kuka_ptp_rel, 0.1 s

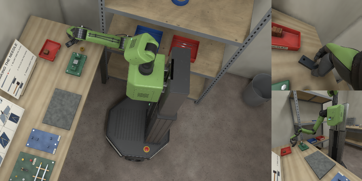R joints 12 28 103 -91 46, 511 -379 30, -2 -2 -100, 69 -73 0, 37, tips 15 20 125, 24 72 126, 6 72 126, -10 40 66. Torso joints 679. Base. Camera 130 606 1774, -3 -36 -93, -99 -9 7

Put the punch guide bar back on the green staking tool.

PTP_REL {A1 -0.22, A2 0.05, A3 -0.08, A4 0.29, A5 0.12}
GRIP(27.2)
SET_thumb({thumb_x 0.0, thumb_y 1.7, thumb_z 0.1})
SET_index({index_x 0.0, index_y -3.4, index_z 0.0})
SET_middle({middle_x 0.0, middle_y -2.1, middle_z 0.0})
